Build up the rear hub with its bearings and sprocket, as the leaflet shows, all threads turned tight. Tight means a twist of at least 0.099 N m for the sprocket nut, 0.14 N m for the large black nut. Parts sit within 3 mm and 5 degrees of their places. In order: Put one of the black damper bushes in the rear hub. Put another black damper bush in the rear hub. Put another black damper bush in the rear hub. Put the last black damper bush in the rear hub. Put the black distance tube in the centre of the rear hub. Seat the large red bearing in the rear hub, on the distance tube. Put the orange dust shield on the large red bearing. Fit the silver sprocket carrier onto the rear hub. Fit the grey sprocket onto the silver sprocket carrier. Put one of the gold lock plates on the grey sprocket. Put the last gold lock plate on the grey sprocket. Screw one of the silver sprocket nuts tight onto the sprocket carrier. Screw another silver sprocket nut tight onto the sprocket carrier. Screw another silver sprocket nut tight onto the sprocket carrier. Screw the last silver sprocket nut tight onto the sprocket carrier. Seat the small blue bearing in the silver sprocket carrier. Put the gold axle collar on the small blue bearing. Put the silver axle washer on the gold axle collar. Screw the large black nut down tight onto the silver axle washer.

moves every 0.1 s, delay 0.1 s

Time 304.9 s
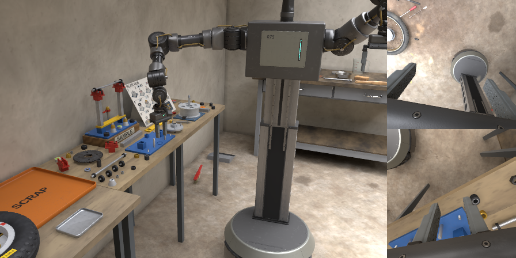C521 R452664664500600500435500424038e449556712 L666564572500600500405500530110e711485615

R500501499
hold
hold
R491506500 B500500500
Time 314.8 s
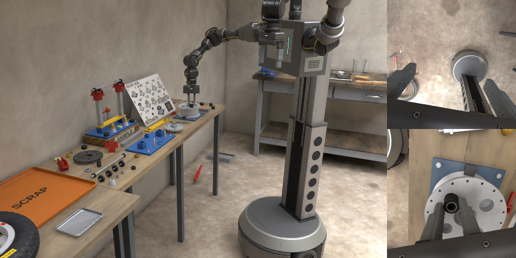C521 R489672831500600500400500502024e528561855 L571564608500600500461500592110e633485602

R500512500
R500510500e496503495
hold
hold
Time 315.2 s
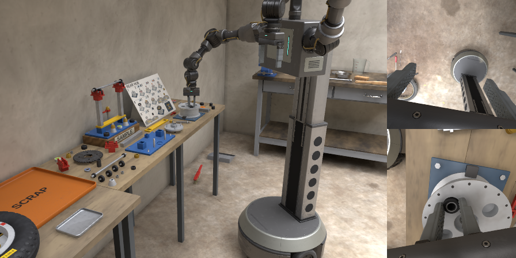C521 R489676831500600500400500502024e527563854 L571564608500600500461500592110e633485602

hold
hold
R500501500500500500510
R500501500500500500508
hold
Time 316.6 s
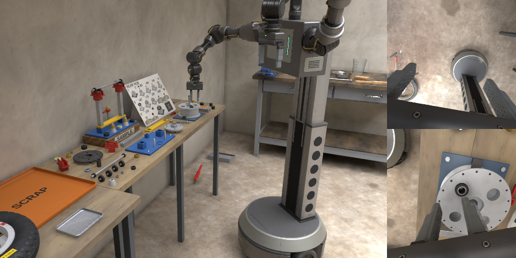C521 R496666833500600500400500502037e534557862 L571564608500600500461500592110e633485602

R506500502
hold
hold
hold
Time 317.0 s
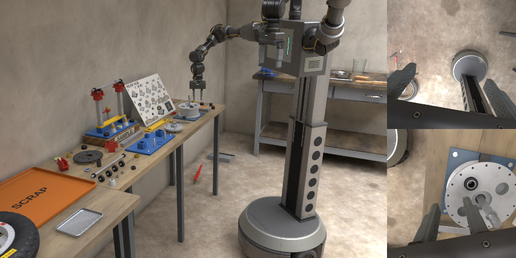C521 R500665834500600500400500502037e537556864 L571564608500600500461500592110e633485602

hold
hold
hold
hold
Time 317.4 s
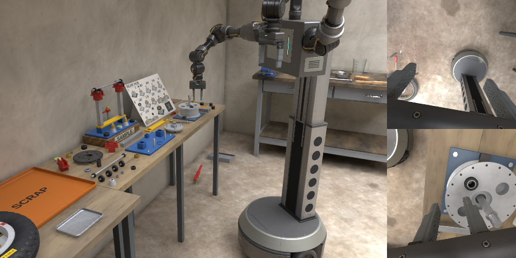C521 R500665834500600500400500502037e537556864 L571564608500600500461500592110e633485602

B501500497
B507500487
B514500470
R499501500 L497501500 B522499450
R498502501 B528498432
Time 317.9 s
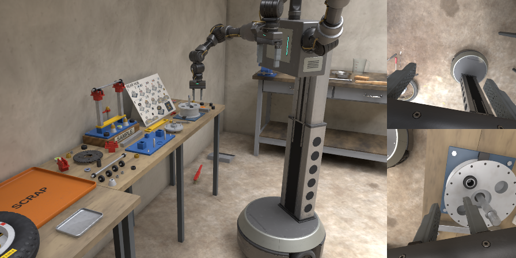C521 R500665836500600500400500504037e537556865 L567564608500600500463500593110e628485601

R498502502 L494501502 B533497421
R499502503 B536496413
R501500503499501500500 B538496411
B538495414
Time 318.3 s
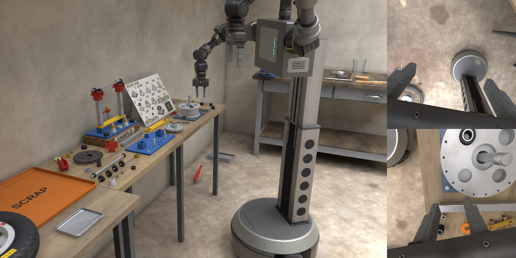C521 R507665855500600500402500522037e550556877 L531565619500600500480500598110e591485601

L501499500 B536496420
R500500499 B531496430
B526496442
B520497457
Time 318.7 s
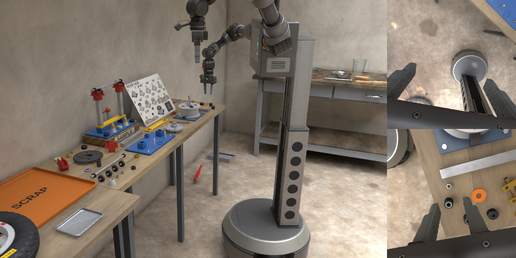C521 R522665876500600499410500543037e568556888 L494564640500600500502500600110e549485610

R501499499 L504498499 B512497476
L504499498
R500498497501499500500 L504500496
L504500496
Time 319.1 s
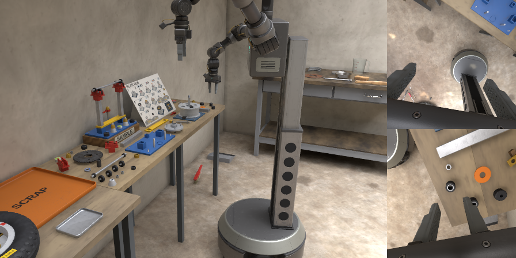C521 R529666884500600499414500551037e576556891 L481564652500600500510500599110e533484616

hold
hold
hold
hold
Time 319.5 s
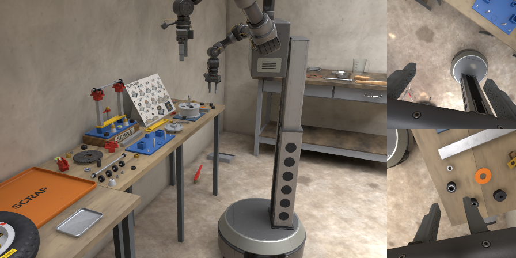C521 R529665882500600500413500550037e575556891 L482564650500600500510500599110e534485615

hold
hold
hold
hold
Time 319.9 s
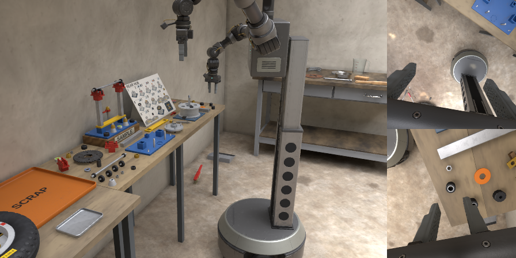C521 R528665883500600500413500550037e575556891 L482564650500600500510500599110e534485615

R499503506500509500500 B500500500
R499505513500520500500
R499507520500532500500
R499508524500539500500
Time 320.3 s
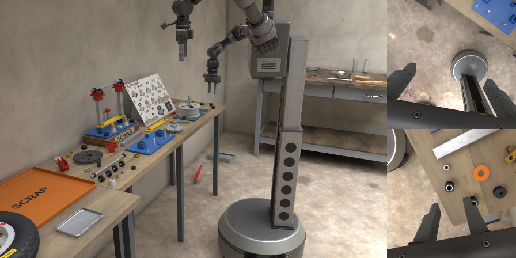C521 R528666885500600500420500559037e575557891 L482564650500600500510500599110e534485615

R498509526500543500500
R498510527500545500500
R498512527500545500500
R497516527500543500500
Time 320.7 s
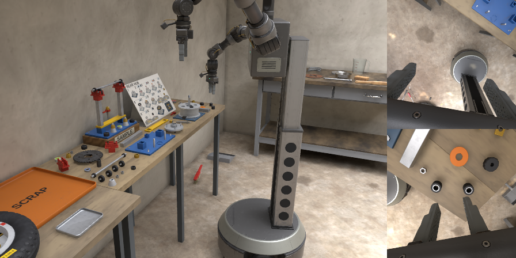C521 R528669894500600500462500593037e574559891 L482564650500600500510500600110e534485615

R498527521500534500500e483516494
R499537515501523500500e480521491
R500537507501512500500
R500529503
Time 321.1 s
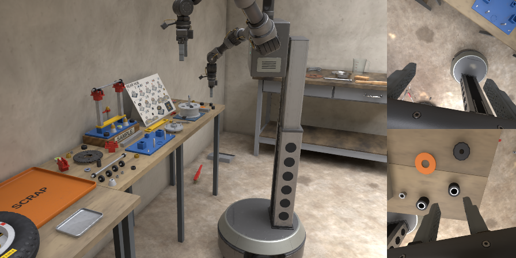C521 R527679903500600500509500600037e568565888 L482564650500600500510500599110e534485615

R500515500
hold
hold
hold
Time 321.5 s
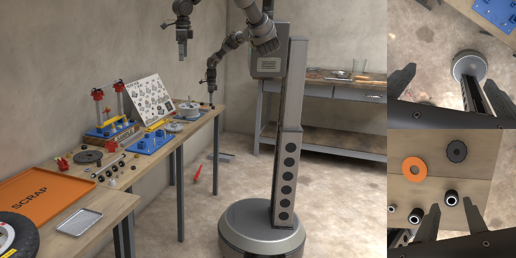C521 R527687904500600500513500599037e565570886 L482564650500600500510500599110e534485615

hold
R499506500
R499511500
R500514500
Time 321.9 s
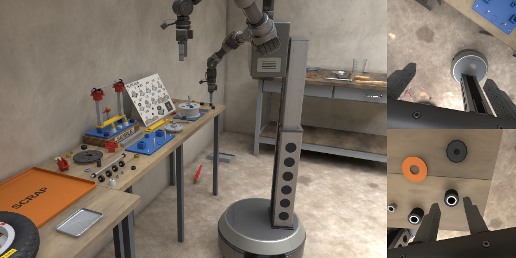C521 R527687904500600500513500599037e565571886 L482564650500600500510500599110e534485615

R500512500
R500508500
hold
hold
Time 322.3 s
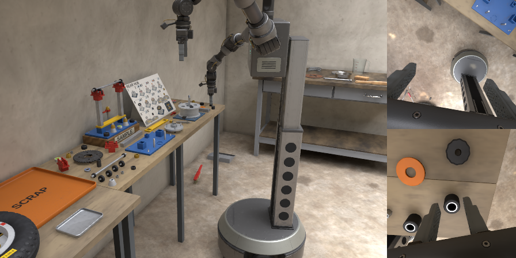C521 R527692903500600500513500599037e563574885 L482564650500600500510500599110e534485615

R501500500500500501462
hold
hold
hold
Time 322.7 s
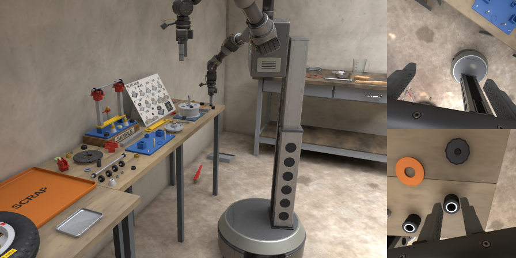C521 R527692904499600500513500599025e563574885 L482564650500600500510500599110e534485615

hold
hold
R499486500
R499471500
R500454500
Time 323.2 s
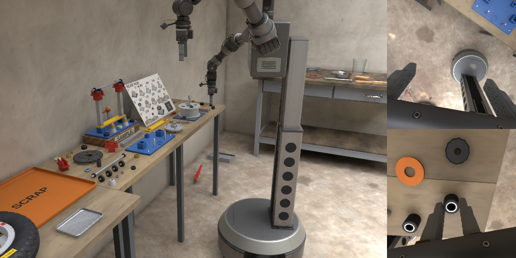C521 R527691904499600500513500599024e564574885 L482564650500600500510500599110e534485615

R500447497
R494450486
R486461472e503479504
R478476458
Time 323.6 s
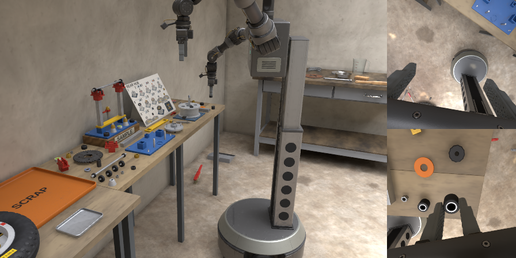C521 R526672902499600500513500599024e572562890 L482564650500600500510500599110e534485615

R473488450
R472496445
R472496445
R473496446
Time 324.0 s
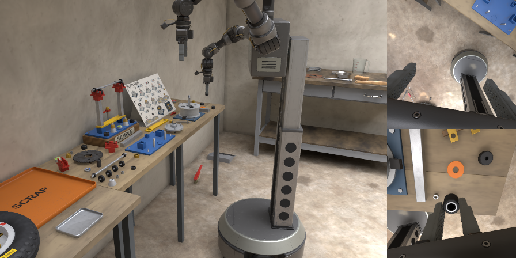C521 R516666884499600500513500599024e566560889 L482564650500600500510500599110e534484615

R473495447
R472496446e462503483
R472497447
R473502448
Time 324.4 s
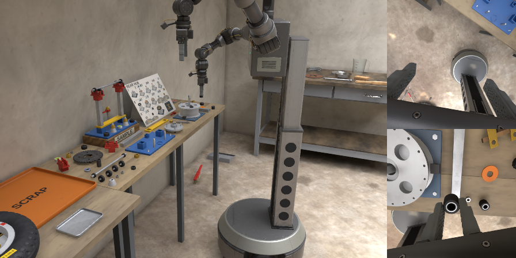C521 R506664864499600500513500599024e554562884 L482564650500600500510500599110e534484615

R476509454
R485518469
R493522486
R500517497499500500500
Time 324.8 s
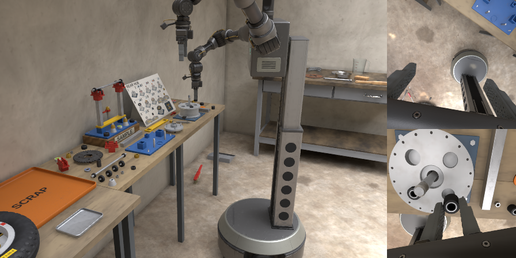C521 R496667846500600500513500599024e540566875 L482564650500600500510500599110e534485615

R501508501
hold
hold
hold
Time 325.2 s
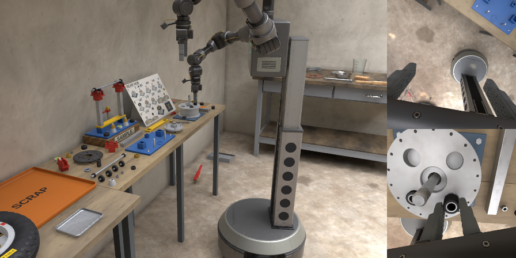C521 R496672846500600499513501599024e539569874 L482564650500600500510500599110e534485615

hold
R500500501501500500500
R500501501501500499500
R500505501
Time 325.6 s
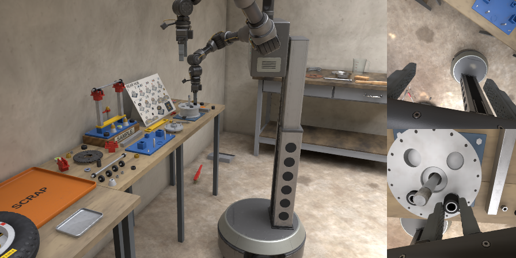C521 R496672846500600500513500599024e539569874 L482564650500600500510500599110e534485615

R500509500
R501512500
R500512500
R500508500
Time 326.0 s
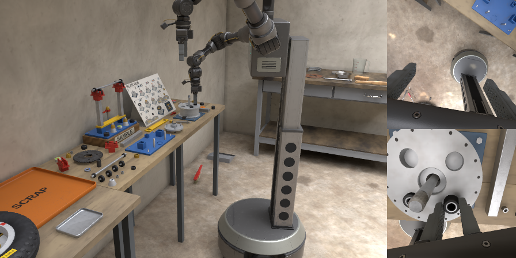C521 R496675846501600500513500599024e538571873 L482564650500600500510500599110e534485615

hold
hold
R500500500500500500510
R500500500500500500508
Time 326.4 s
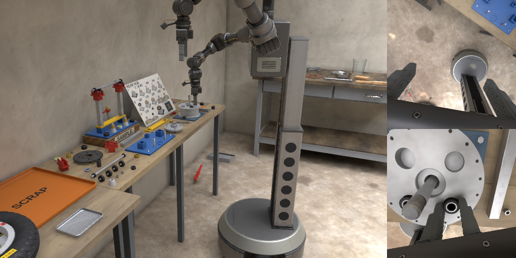C521 R496677846500600500513500599024e538572872 L482564650500600500510500599110e534485615

hold
hold
R500498500
R501486500e501489504
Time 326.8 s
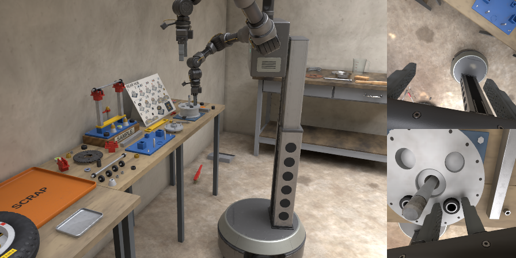C521 R496677846501600500513500599032e538572872 L482564650500600500510500599110e534485615

R503475503
R514473516
R527482530500500500505
R536494541
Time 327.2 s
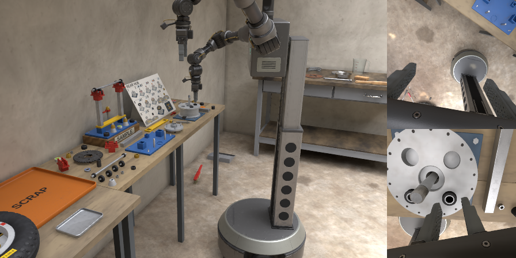C521 R498670848500600500513500599032e540567876 L482564650500600500510500599110e534485615

R540503545
R540508546
R540508546
R539507545
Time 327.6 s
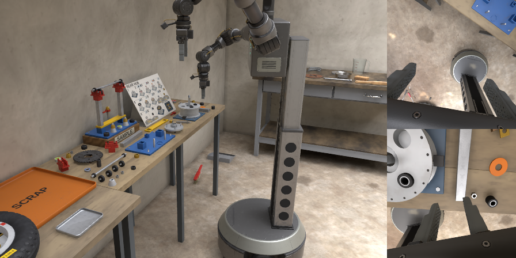C521 R513669864500600500513500599037e557564885 L482564650500600500510500599110e534485615

R538510543
R532523535e521500506
R523536525
R511539513
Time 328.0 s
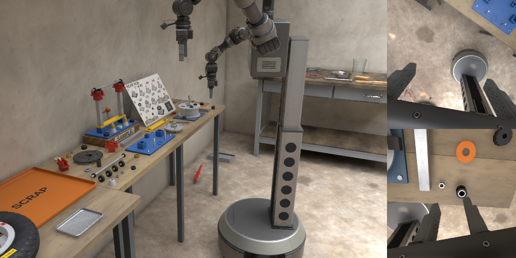C521 R527674880500600500513500599037e571563890 L482564650500600500510500599110e534485615

R504532505
R500519500
hold
hold
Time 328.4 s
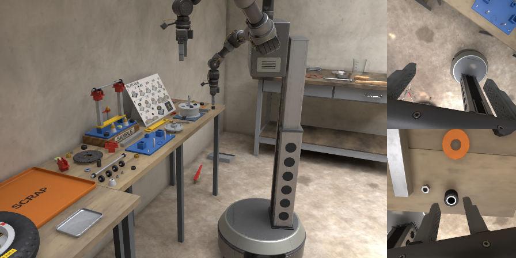C521 R530687884501600500512500599037e568568888 L482564650500600500510500599110e534485615

hold
hold
R499506500
R499511500
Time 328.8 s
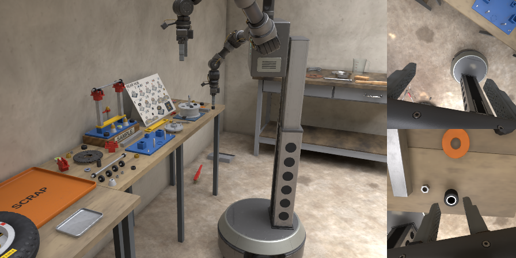C521 R530687884500600500513500599037e568568888 L482564650500600500510500599110e534485615

R499514499
R500511500
R500507500
R500503500500500501500
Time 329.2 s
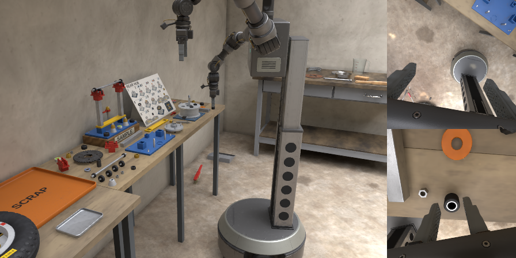C521 R530691884500600500513500599037e566571887 L482564650500600500510500599110e534485615

hold
R501500500500500500463
hold
hold
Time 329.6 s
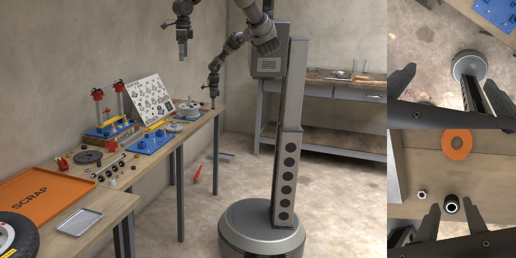C521 R530692884500600500513500599032e566572886 L482564650500600500510500599110e534485615

hold
hold
hold
R500485500
R500469500
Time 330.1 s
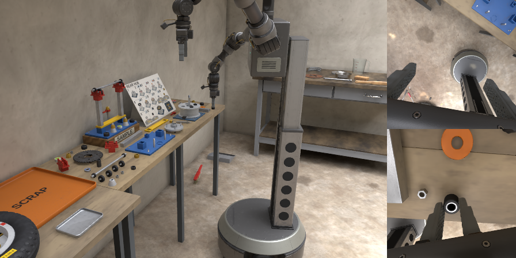C521 R530692884500600500512500599024e566572886 L482564650500600500510500599110e534485615

R499452500
R498445498
R485450490
R470463480e484487498
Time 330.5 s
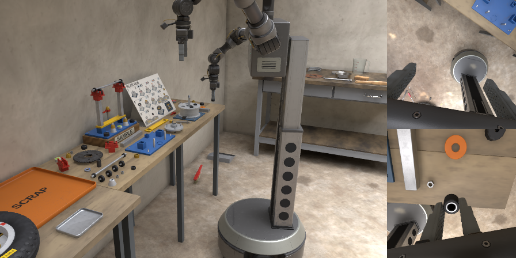C521 R529674883499600500513500599024e573563890 L482564650500600500510500599110e534485615

R455479470
R448488467
R446494465
R447495465
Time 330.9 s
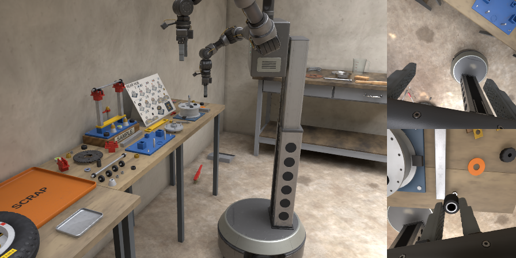C521 R512666873500600500513500599024e563561888 L482564650500600500510500599110e534485615

R447495465
R449496466e451503471
R450500467
R452506469
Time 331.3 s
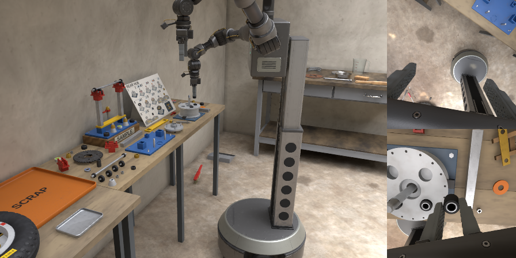C521 R492664860500600500513500599024e543563878 L482564650500600500510500599110e534485615

R469517480
R485523490
R498519499
hold
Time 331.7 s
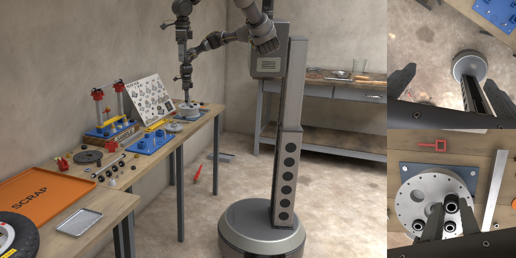C521 R481671852500600500512500599024e530568867 L482565650500600500510500599110e534485615

hold
hold
hold
hold
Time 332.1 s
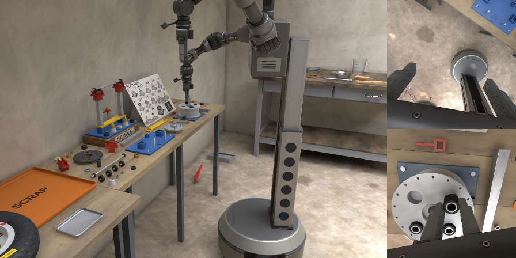C521 R481672853500600500513500599024e530569867 L482564650500600500510500599110e534484615

R500501500
R501502500
R501506500
R501510500
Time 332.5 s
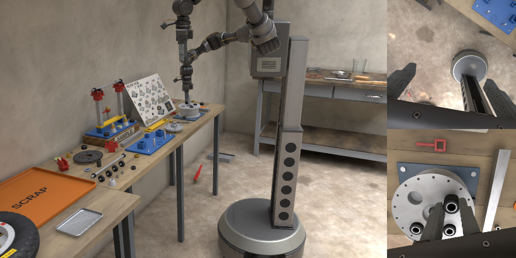C521 R481672853500600500513500599024e530569867 L482564650500600500510500599110e534485615

R500512500
R500512500
R500507500
R500503500
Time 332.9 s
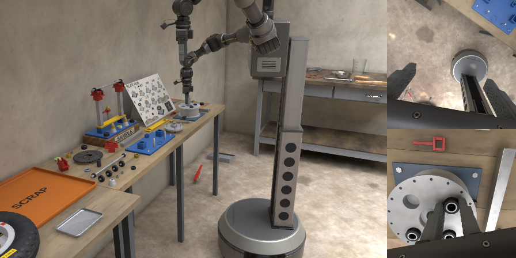C521 R481676853500600500512500599024e530572866 L482564650500600500510500599110e534485615

hold
hold
hold
R500501500500501500510
R500501500500501500508
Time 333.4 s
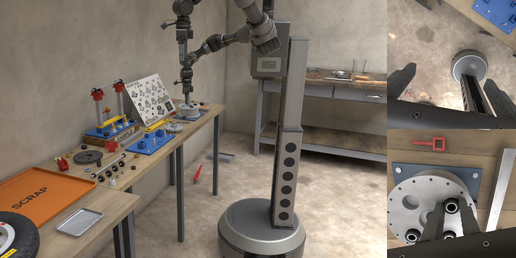C521 R481677853500600500513500599024e530572865 L482564650500600500510500599110e534485615

hold
hold
R500493500
R500481500
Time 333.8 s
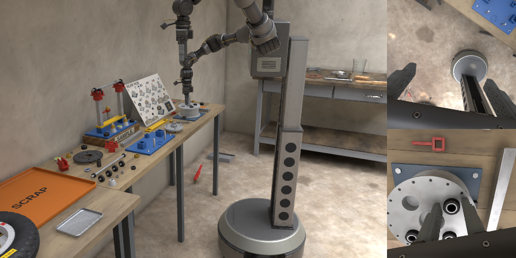C521 R481677853500600500513500599032e530573865 L482564650500600500510500599110e534485615

R502469507500506500500e507479513
R506462518500515500500e514476519
R511463531500526500505e521478523
R514467540499535500500
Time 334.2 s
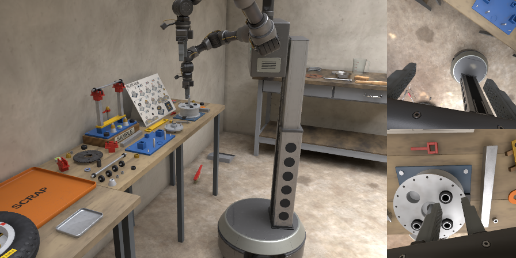C521 R482665857500600500526500597032e532566870 L482564650500600500510500600110e534485615

R517472546499540500500
R517473548500541500500
R516474547500540499500
R516474546500540499500
